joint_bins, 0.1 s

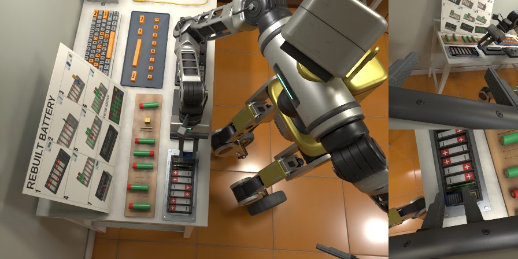R joints 33 33 -55 128 -134 78 7, 353 -13 73, 25 51 -82, 90 -44 0, 29. L joints -41 31 76 117 130 -93 122, 224 407 238, 63 -72 -29, -74 -67 4, 110. Torso joints 383. Base. Camera 499 264 1059, -18 -32 -93, -92 40 4

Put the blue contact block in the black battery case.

125 128 126 126 125 124 127 48 128 128 128 128 128 128 128 255 128 128 128 128
